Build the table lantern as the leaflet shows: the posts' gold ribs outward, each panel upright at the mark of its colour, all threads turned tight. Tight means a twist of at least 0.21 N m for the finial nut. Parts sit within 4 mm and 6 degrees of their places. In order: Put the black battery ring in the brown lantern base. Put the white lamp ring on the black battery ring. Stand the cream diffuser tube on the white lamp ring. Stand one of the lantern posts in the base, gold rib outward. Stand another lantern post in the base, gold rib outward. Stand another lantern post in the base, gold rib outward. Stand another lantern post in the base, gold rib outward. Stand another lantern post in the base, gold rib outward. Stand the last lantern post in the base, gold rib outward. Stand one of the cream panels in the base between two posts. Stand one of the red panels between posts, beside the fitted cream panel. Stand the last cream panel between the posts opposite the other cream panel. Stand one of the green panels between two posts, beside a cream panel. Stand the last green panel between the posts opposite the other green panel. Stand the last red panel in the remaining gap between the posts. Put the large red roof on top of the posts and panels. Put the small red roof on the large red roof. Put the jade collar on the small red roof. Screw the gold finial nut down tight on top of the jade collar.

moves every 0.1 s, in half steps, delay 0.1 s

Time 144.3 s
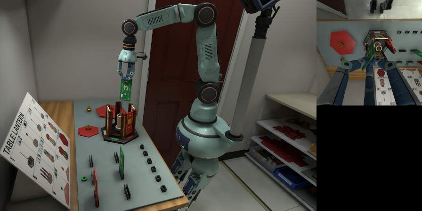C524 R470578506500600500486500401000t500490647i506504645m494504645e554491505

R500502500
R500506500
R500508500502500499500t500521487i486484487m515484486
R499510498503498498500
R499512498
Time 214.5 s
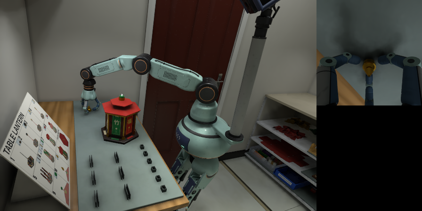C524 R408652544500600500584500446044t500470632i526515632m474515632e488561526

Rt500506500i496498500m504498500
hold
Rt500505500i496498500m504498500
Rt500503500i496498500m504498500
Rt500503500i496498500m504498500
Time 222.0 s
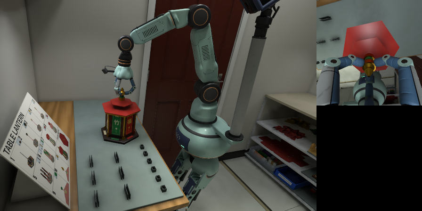C524 R468595490499600498541502591024t500480631i517510632m483510631e545494502

R500500496500608500500
R501500497500602500500
R501502497500566500500
R499502498500524500500
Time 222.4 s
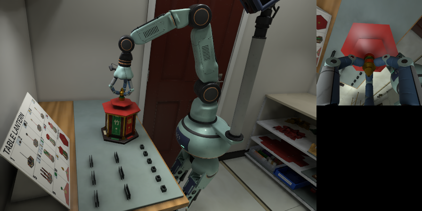C524 R468595490498600499593502537024t500479631i518509632m483510631e546494501

R499500498
hold
Rt500505497i492496495m506495496
Rt500502499i497498498m503498498
R499502498500498500500t500499500i501500500m499500500
Rt500497500i502501500m497501500
R499502498500492500500t500497500i502501500m497501500
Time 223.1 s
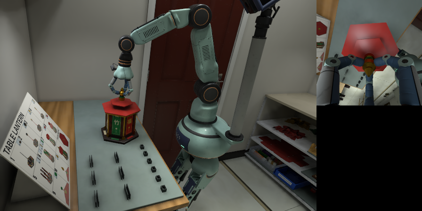C524 R468595490498600500595502532025t500479632i519510632m483510631e546494501

R499500498502454499500
R499500498503410498500
R498500501503390498500
R498500501502384499500
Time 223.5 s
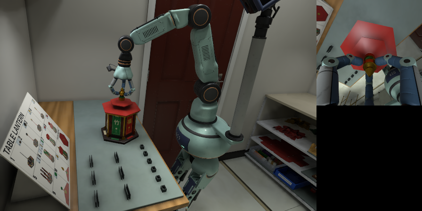C524 R468595489499600500578501563031t500476631i521511632m480511631e545494501

R500498500500382500500
R500500500500386500500
R500500500500384500500
R500500500500382500500
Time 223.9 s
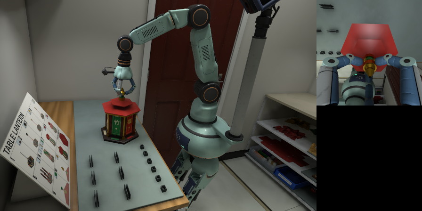C524 R468595489500600500501500600031t500476631i521511632m480511632e545494501

R500500500501384502500
R500500500503384501500
R500500500502384499500m501500500
R500500500500384500500
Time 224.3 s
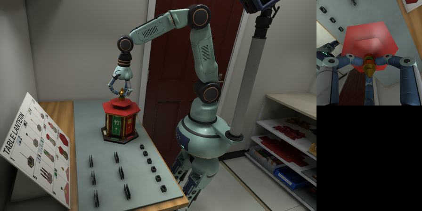C524 R468595489500600500422500563031t500476631i521511632m480511632e545494501

R500500500500384500500
R500500500502382499500
R500500500503386501500
R500500500501386502500
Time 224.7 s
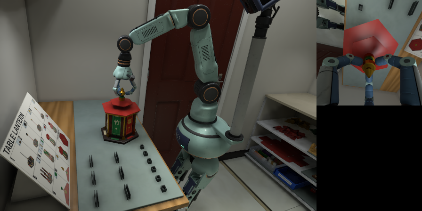C524 R468595489500600500402500478031t500476632i521511632m480511632e545494501

R500500500500382500500i500501500m499501500
R500500500502384499500
R500500500502384499500
R500500500500386500500t500500501i501501501m499500501
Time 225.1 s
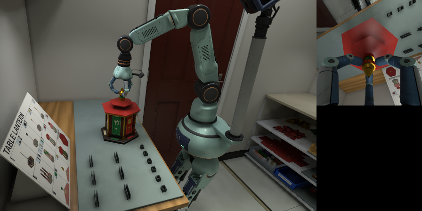C524 R468595489500600500455500411032t500476632i521512632m480512632e545494501

R500500500501384502500m499500501
R500500500501382502500
R500500500500386500500
R500500500502384499500
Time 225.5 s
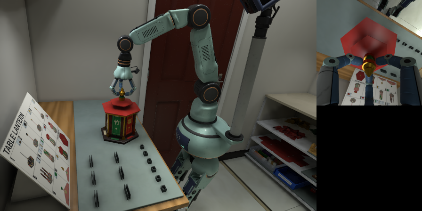C524 R468595489500600500541500409033t500476632i521512633m478512633e545494501

R500500500503384501500
R500500500501388502500t500499500
R500500500500428500500
R500500500500472500500
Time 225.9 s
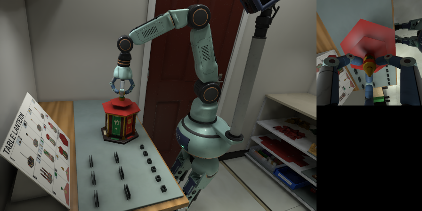C524 R468595489500600500596500472033t500475632i521512633m478512633e545494501

hold
hold
Rt500505500i496498500m504498500
hold
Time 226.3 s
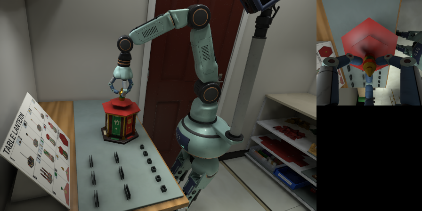C524 R468595489500600500599500484034t500475632i521512633m478512633e545494501

Rt500505500i495497500m505498500
Rt500501500i500500499m505498500
Rt500499500i499499499m501500500
R500500500500508500500t500502498i495497497m504498497
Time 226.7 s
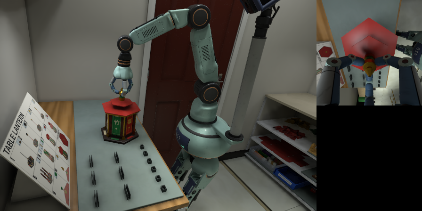C524 R468595489500600500599500484026t500479633i519511633m483510633e545494501

R500500500500546500500t500505497i491495495m507496495
R500500500500588500500i491495495
R500500500498604501500i491496495m507495495
R500500500497608499500t500505497i490495495m508495495
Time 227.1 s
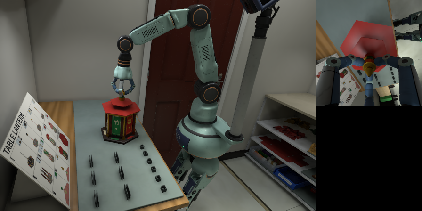C524 R468595489500600500582500443024t500479632i518510632m484510632e545494501

R500500500499608498500t500506496i489495494m509494494
R500500500499610498500t500507496
R502500499500608500500
R502500499500610500500
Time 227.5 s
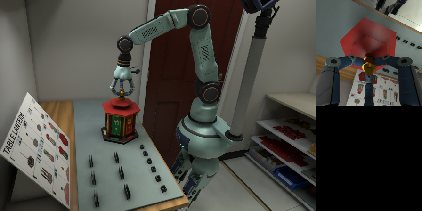C524 R468595489500600500512500401024t500479632i518510632m483509632e545494501

R502500499500608500500
R502498499497610499500
R502498499497606499500
R502500499500608500500
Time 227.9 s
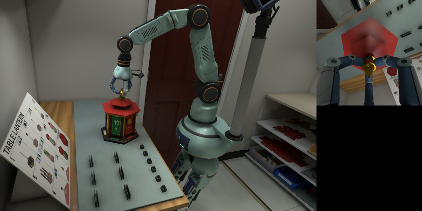C524 R468595490500600500435500424024t500479632i517510632m483509632e545494501

R501500497500608500500
R501500497498608501500
R501500497498610501500
R501500497499608498500
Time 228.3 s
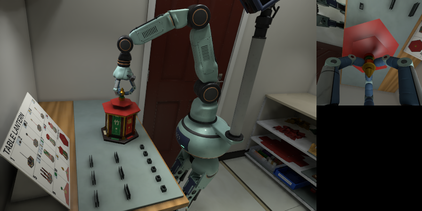C524 R468595490500600500400500496024t500480631i517510632m483509632e545494501

R501500497499608498500
R501498497500610500500
R501498497498610501500t500506497i491493494m511494493
R501500497498608501500
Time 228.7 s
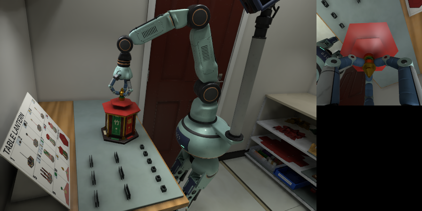C524 R468595490500600500430500571024t500480631i517510632m483509632e544494501

R501500497500608500500
R500500496500606500500
R498500497498608501500
R499498498498610501500
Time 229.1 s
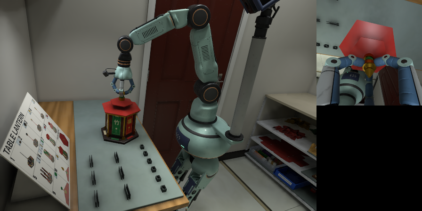C524 R468596490500600500504500600024t500480631i517510632m483510632e545494501

R499498498500610500500
R498500497499608498500
R498500497498608501500
R499500498500602500500
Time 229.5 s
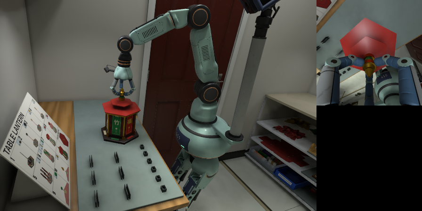C524 R468596490500600500577500564024t500480632i518510632m483510632e545494501

R499500498500564500500
hold
R499498498500502500500
hold
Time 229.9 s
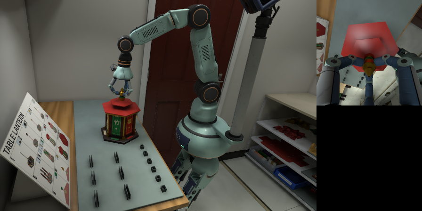C524 R468596489500600500595500530024t500480632i518509633m484509632e545494501

Rt500504498i493497496m505496496
Rt500501499i497499499m502498499
Rt500499500i501500500m499500500
Rt500497500i502501500m498501500
R499500498500492500500t500496500i503501500m497502500
R500500500500454500500
R500502500500414500500t500499500
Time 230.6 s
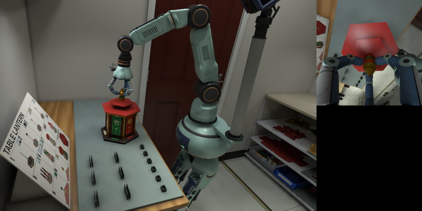C524 R468595489500600500593500537031t500476632i521511633m481511632e545494501

R500500500500394500500
R500500500500392500500m499500500
R500500500501394502500i500501499m499501500
R500500500501392502500m499501500
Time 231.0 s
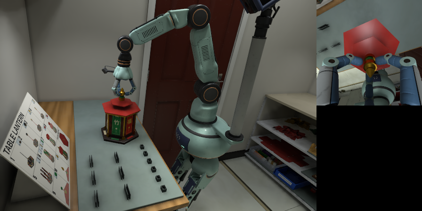C524 R468595489500600500539500592032t500475632i522511633m480512632e545494501

R500500500502392499500i500501500
R498500501502390499500m499500500
R500500500500392500500
R500500500500394500500t500500501
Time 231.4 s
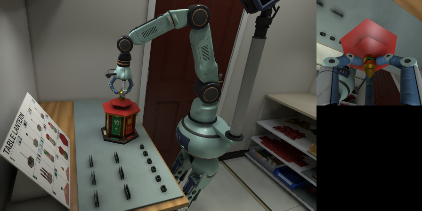C524 R467595489500600500459500591033t500475632i522512633m479512632e544494501

R500500500501392502500
R500500500501390502500
R500500500500390500500
R500500500502392499500
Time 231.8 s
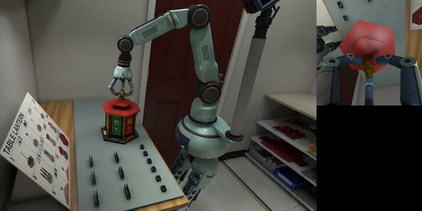C524 R468595489500600500405500530034t500475633i522512633m478512632e545494501

R500500500502392499500
R500500500500394500500
R500500500500392500500
R500500500501394502500
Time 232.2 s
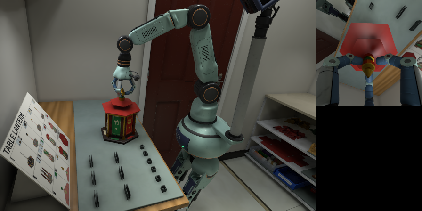C524 R468595489500600500413500451034t500475633i522512633m478512632e545494501

R500500500501390502500
R500500500502390499500
R500500500502392499500
R500500500501392502500
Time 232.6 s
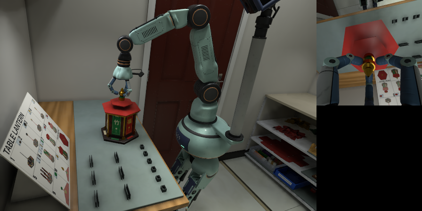C524 R468595489500600500477500403034t500475633i522512633m478512632e544494501

R500500500501390502500
R500500500500392500500
R500500500502392499500
R500500500501392502500
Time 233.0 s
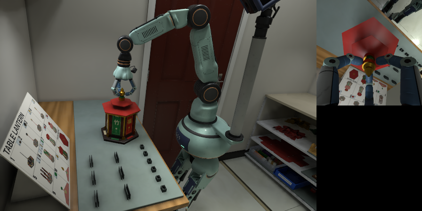C524 R468595489500600500557500418034t500475633i522512633m478512632e545494501

R500500500501390502500
R500500500500398500500
R500500500500438500500
R500500500500480500500
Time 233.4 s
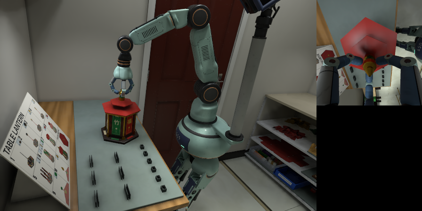C524 R468595489500600500598500480034t500475633i522512633m478512632e545494501

hold
hold
Rt500505500i495498500m504498500
hold
Rt500505500i495497500m504498500
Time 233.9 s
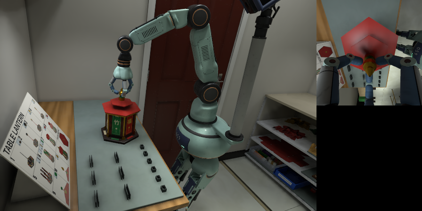C524 R468595489500600500599500483032t500477633i521512633m479512632e545494501

Rt500499499i500500499m504498500
Rt500498499m504498500
R500500500500506500500t500501499i496498498m502499499
R500500500500546500500t500505498i492495496m505497496
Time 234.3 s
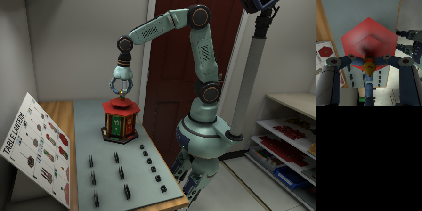C524 R468595489500600500599500483027t500478633i520512633m483510633e545494501

R500500500500588500500i491495496m505497496
R500500500500606500500t500505497i491496495m506496495
R500500500500608500500t500506497i490496495m507496495
R500500500500608500500t500507496i490495494m508495495
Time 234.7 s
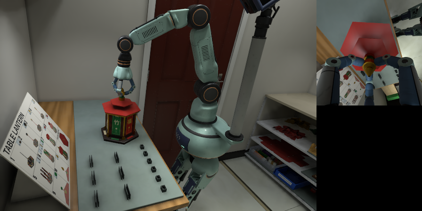C524 R468596489500600500575500434024t500479632i518510633m484509632e545494501

R500500500499608498500i489494493m509495494
R502500499497610499500t500508496
R502500499498610501500m510495494
R502500499500606500500
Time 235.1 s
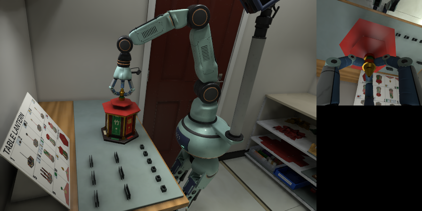C524 R467596489500600500502500400024t500479632i518510632m484509632e545494501

R501500497499608498500
R501500497499610498500
R501500497500610500500
R501500497498610501500
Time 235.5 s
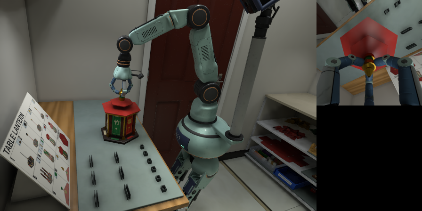C524 R467596490501600500428500431023t500479632i517510632m484509632e544494501

R502500496498608501500
R501500497500608500500
R500500496499610498500
R500500496498608501500
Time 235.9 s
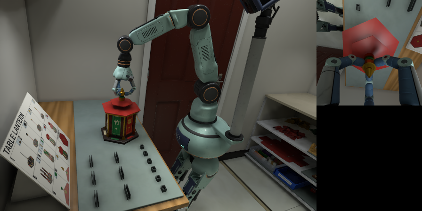C524 R468596490500600500400500507023t500480632i517510632m483509632e544494501

R500500496498606501500
R500498496500608500500
R498500497500610500500
R498500497498606501500
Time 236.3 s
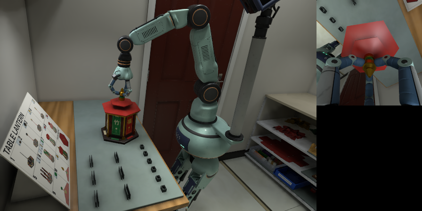C524 R468596490500600500438500579023t500480632i517511632m483510632e544494501

R498498497498606501500
R498500497500610500500
R498500497500610500500
R499500498500610500500
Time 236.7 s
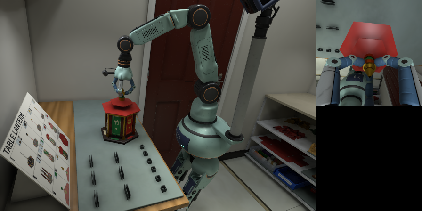C524 R468596490500600500515500599023t500481632i517511632m483510632e545494501

R499500498498610501500
R499500498498606501500
R499500498500602500500i488494493
R499500498500564500500
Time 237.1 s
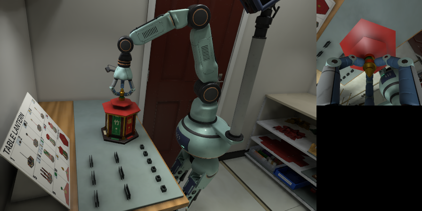C524 R468596489500600500583500556023t500481632i518511632m484510632e545494501

R499500498500520500500
hold
R499500498500500500500t500505496i490495494m508495495
Rt500504497i492496495m506496496
Rt500502499i497498499m502498499
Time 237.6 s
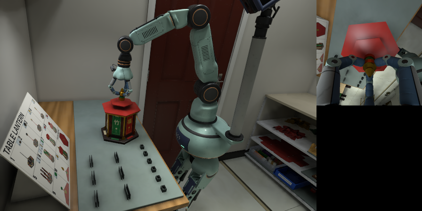C524 R468596489500600500596500530024t500480632i518511632m484510632e545494501

Rt500499500i501500500m499500500
Rt500497500i502501500m497501500
R500500500500492500500t500496500i503502500m497502500
R500500500500454500500
R500500500500414500500
R500500500500398500500i500500499m498501500
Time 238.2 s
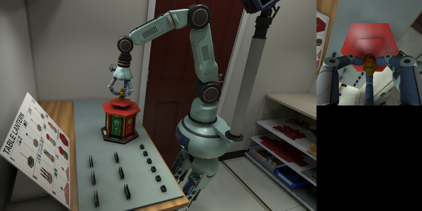C524 R468596489500600500590500544031t500476632i521513633m481512632e545494501

R500500500503390501500
R500500500503392501500i500499500
R500500500500392500500
R500500500500392500500
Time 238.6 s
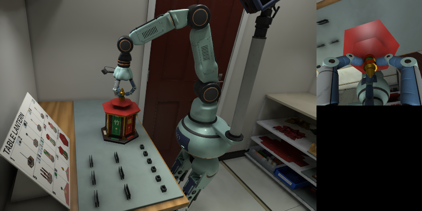C524 R468596489500600500530500595033t500476632i521513632m479513632e545494501

R501500502500390500500
R500500500500392500500
R500500500500392500500
R500500500501390502500
